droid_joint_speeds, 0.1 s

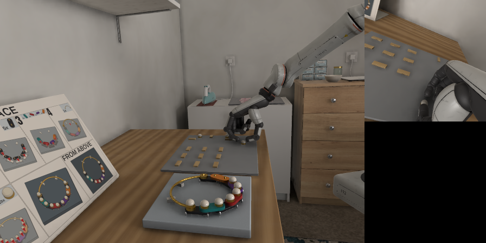R joints 55 -6 132 38 33 -59, 416 -316 15, 12 17 -98, 80 -60 0, 9, tips 24 45 154, 25 88 157, 9 62 105, -14 57 94, -31 56 84. Torso joints 343. Base. Camera 812 626 334, -17 -96 -22, -98 18 -6

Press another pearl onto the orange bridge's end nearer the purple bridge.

[0.00, 0.02, 0.00, 0.04, -0.02, -0.04, 0.93, 0.000, 0.000, 0.000, 0.000, 0.000, 0.000, 0.000, 0.000, 0.000, 0.000, 0.000, 0.000, 0.000, 0.000, 0.000, 0.000, 0.000, 0.000, 0.00]
